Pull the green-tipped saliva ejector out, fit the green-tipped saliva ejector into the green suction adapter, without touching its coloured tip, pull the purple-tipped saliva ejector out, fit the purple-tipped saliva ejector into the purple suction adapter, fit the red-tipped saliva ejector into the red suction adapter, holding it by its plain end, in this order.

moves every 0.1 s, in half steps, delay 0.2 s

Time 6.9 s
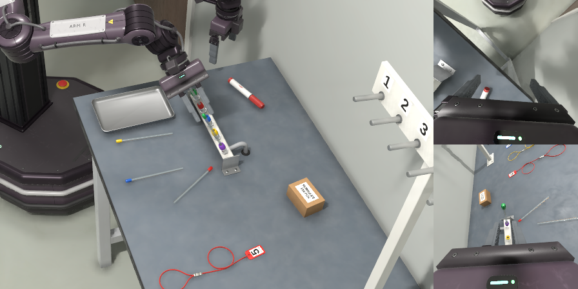C548 R522810554554570453416542466026e409776576 L535835645500600500547500588110e472808701

R499496507
hold
hold
hold
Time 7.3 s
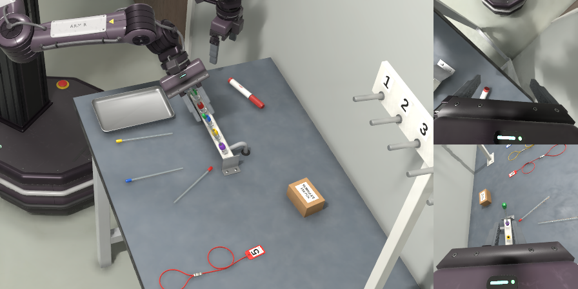C548 R522810554554570453416542467026e410776576 L536835645500600500547500588110e472808701

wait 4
R497496503
hold
hold
hold
R505508494
R516520484498500499500
R522528480
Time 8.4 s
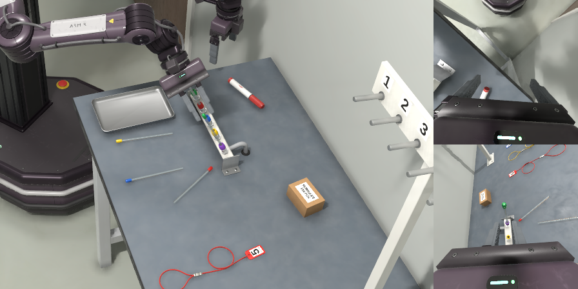C548 R522810554554570453416542467026e410776576 L536835645500600500547500588110e472808701

R524530478
R521526481
R516522487
R508510494
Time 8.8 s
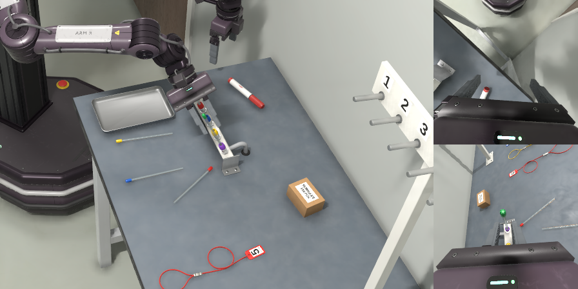C548 R527817548554569452416542467026e412777577 L536835645500600500547500588110e472808701

hold
hold
R497496503500500500474
hold
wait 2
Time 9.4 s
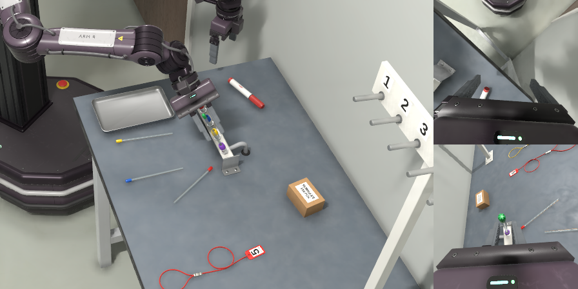C548 R529819547554569452416542466026e413777578 L536835645500600500547500588110e472808701

hold
hold
hold
hold
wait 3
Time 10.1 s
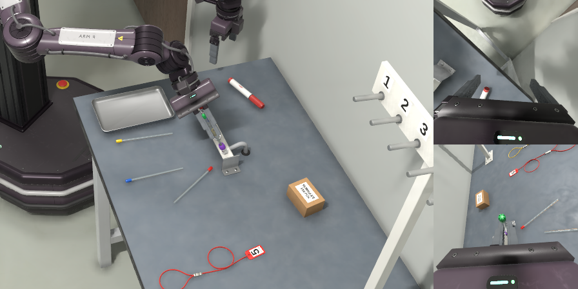C548 R529819547554569452416542466006e413777578 L536835645500600500547500588110e472808701

hold
R496492502
R492484501
R490474499
R487466500
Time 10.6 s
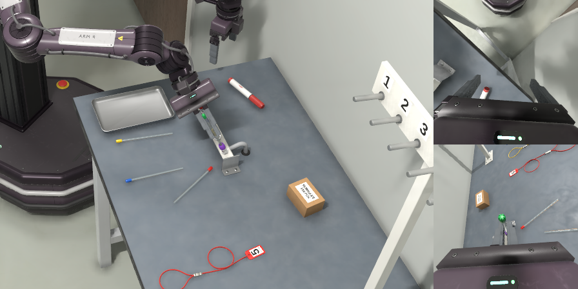C548 R529819547554569452416542466005e413777578 L536835645500600500547500588110e472808701

R486466498 L496496505
R487478500
R494488500
hold
